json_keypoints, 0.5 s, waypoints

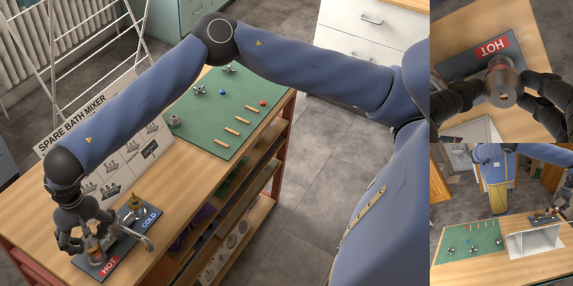R 777 319 126, -1 -1 -100, 53 85 -1, 40, tips 0 -32 175, 15 31 177, -15 30 177. Base. Camera 175 694 1192, 33 -58 -74, -88 -48 -1
{"arm": {"points": [777.9, 319.9, 245.6, 760.7, 293.9, 125.9, 792.6, 344.5, 125.2], "thumb": [0.0, -31.9, 175.3], "index": [15.2, 30.9, 177.4], "middle": [-15.2, 30.0, 177.3]}, "base": [0.0, 0.0, 0.000]}

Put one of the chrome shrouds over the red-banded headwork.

{"arm": {"points": [777.9, 316.7, 239.5, 765.4, 297.8, 119.5, 789.5, 336.1, 119.5], "thumb": [0.0, -5.4, 165.2], "index": [15.2, 8.1, 170.5], "middle": [-15.2, 9.1, 171.1]}}
